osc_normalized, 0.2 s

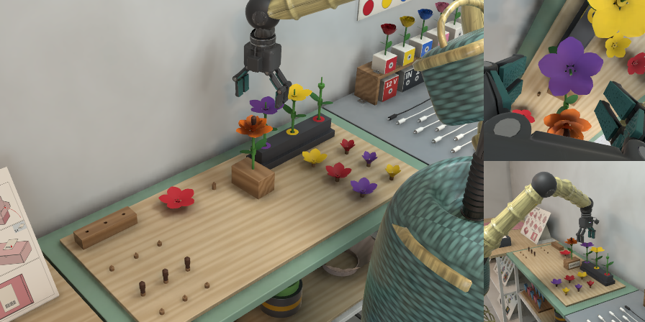R 771 -248 224, 0 0 -100, -97 -25 0, 102. Base. Camera -335 905 1126, 59 -58 -57, -70 -72 0

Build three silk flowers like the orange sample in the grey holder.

[0.006, 0.203, 0.076, 0.000, 0.000, 0.000, -0.83, 0.000, 0.000, 0.000]
